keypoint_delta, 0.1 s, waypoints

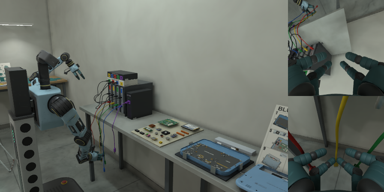R -367 920 1694, 50 34 80, 85 0 -53, 36, tips 19 -26 111, 19 26 111, -19 9 129, -19 -8 128. L -539 309 1905, 50 85 16, -31 0 95, 37, tips 19 27 111, 19 -26 111, -19 -18 131, -19 19 131. Base. Camera 1324, 0 24 97, 100 1 0

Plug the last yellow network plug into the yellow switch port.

R490500485496500502504500498t500500500i500500500m500481489r500519489 L500500500499500503502500495t500500500i500499501m500500500r500500500 B500500500
